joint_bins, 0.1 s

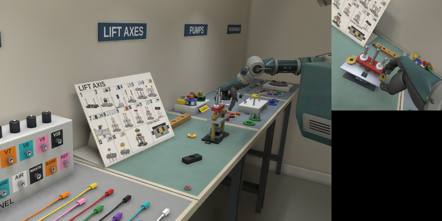R joints 93 50 -95 103 -103 52 -145, 583 -93 129, -6 12 -99, 91 42 -1, 32, tips 15 23 125, 24 70 126, 7 70 125, -10 41 66, -22 39 59. Torso joints 690. Base. Camera -421 966 504, 78 -57 -27, -58 -81 5

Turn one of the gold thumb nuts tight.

127 128 128 128 127 127 128 85 128 128 128 128 128 128 128 128 128 128 128 128 128 128 128 128 128 128 128
